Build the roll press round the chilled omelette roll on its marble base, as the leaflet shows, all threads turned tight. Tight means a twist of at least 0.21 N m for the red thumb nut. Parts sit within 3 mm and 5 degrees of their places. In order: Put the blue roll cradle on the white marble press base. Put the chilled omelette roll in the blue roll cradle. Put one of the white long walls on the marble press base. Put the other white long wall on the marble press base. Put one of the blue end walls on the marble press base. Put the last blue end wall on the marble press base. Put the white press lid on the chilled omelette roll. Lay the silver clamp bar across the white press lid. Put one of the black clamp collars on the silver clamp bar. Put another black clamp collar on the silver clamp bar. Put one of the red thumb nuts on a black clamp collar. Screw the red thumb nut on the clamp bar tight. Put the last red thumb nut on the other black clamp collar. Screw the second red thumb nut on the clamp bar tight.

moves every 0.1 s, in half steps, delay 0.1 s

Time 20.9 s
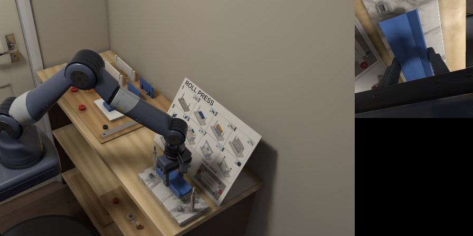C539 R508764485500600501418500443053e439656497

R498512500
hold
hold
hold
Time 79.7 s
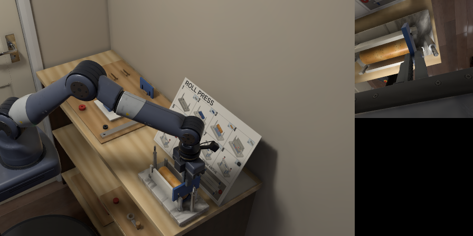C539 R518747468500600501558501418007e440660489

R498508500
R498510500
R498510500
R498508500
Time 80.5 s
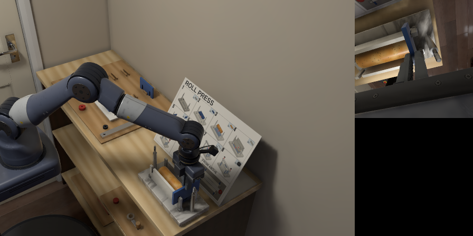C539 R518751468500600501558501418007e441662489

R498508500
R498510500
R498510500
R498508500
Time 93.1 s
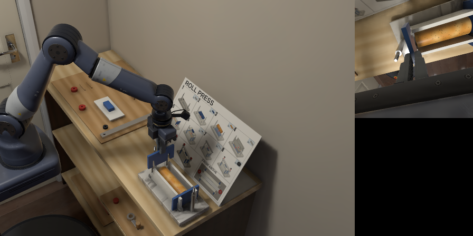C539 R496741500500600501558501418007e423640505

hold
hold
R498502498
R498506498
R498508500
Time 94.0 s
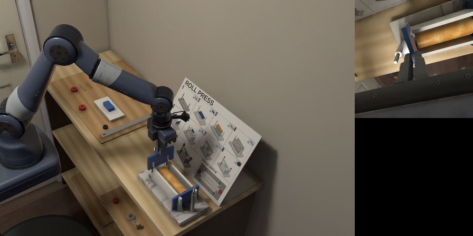C539 R496743500500600501558501418007e423641505

R500506500
R500508500
R498510500
R498510498
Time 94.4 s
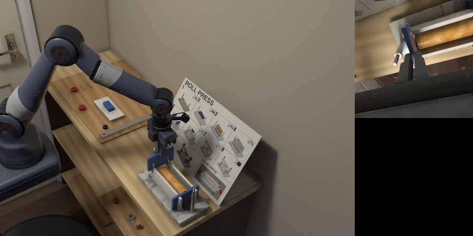C539 R496745500500600501558501418007e424641505

R498510498
R498510500
R498510500
R500508500
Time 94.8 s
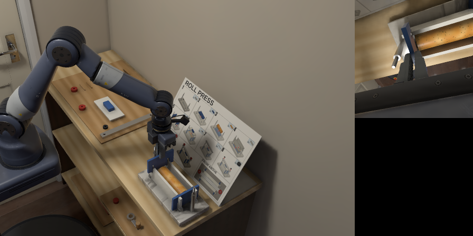C539 R496747500500600501558501418007e425642505

R500508500
R498508500
R498510500
R498508500
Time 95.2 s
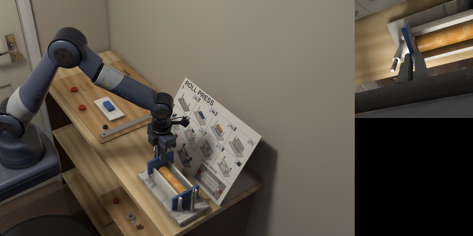C539 R496750500500600501558501418007e426643505

R498506500
R498504500
R498506498
R498508498
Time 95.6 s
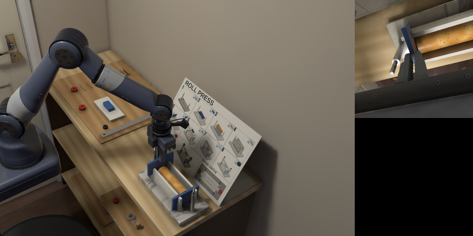C539 R496751501500600501558501418007e427643505

R500508500
R500508500
R498508500
R498508500
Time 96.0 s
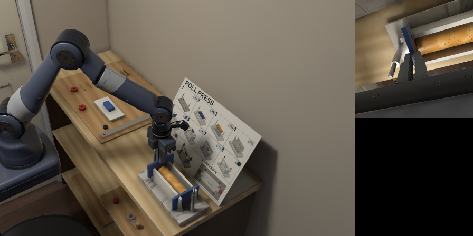C539 R496753500500600501558501418007e428644505

R500508500
R500510500
R498510500
R498510500
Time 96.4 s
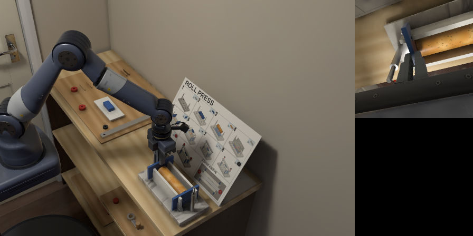C539 R496756500500600501558501418007e429645505

R498510500
R498508498
R498506498
R498506500
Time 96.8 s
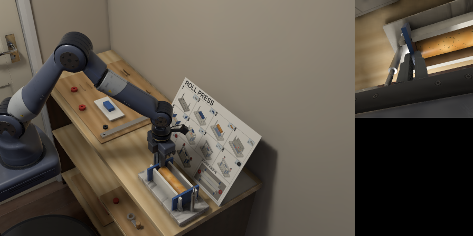C539 R496758500500600501558501418007e430646505

R498504500
R498504500
hold
R500498500
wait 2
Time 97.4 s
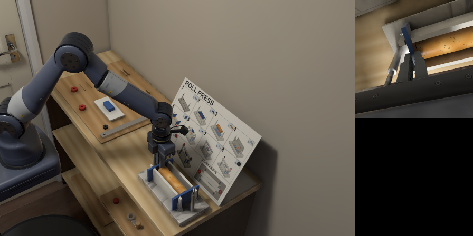C539 R496759500500600501558501418007e430646505

hold
hold
hold
R498500500500500500510
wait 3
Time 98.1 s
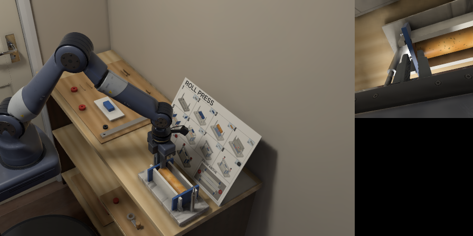C539 R496759500500600501558501418017e430647505

R498498500
R498482500
R498458500
R498440500
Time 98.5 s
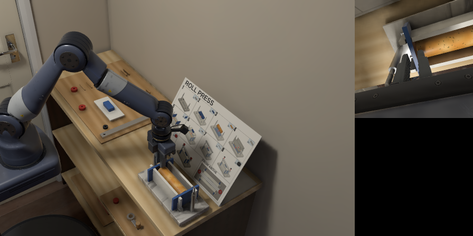C539 R496756501500600501558501418017e430646505

R498432500
R493432507502500498500
R485436521
R471452542502500498500
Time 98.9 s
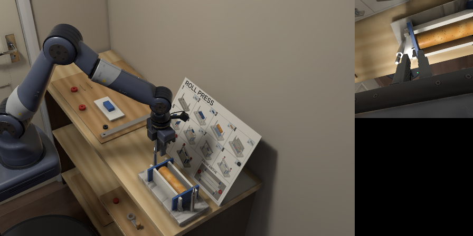C539 R495742502501600501558500418017e423640505

R458466564503500495500
R448482578503500495500
R445492582503502495500
R442496589503502495500
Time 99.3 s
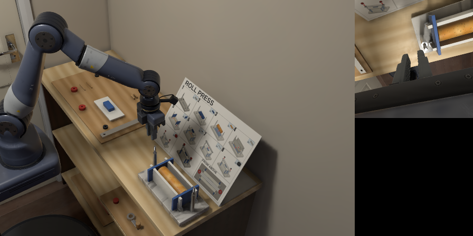C539 R486736516504600503558500418017e412634510

R440496589505500495540
R442500587505500495540
R442502587505500495540
R444504587505500495540
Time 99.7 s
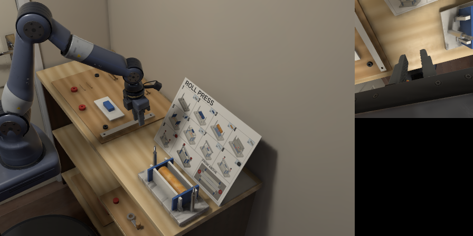C539 R473736536508599506557500418031e402629516

R444508587505500495540
R444514587503500495537
R444518589505500495500
R446522586505500495500
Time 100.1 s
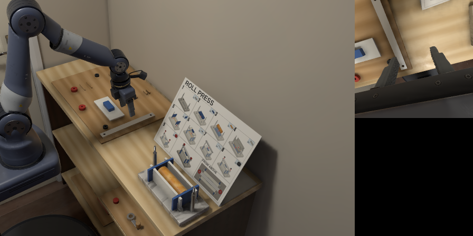C539 R461738555512599508557499418067e395627520

R443526585505500495500
R445530582505500495500
R447530582506500497500
R445532584506500497500
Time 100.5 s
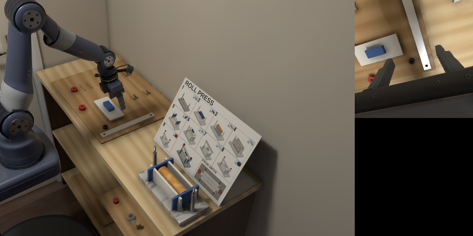C539 R449744573516598511557500418081e392628527

R446532586505500495500
R447530582505500495500
R450530577505500495500
R461534559
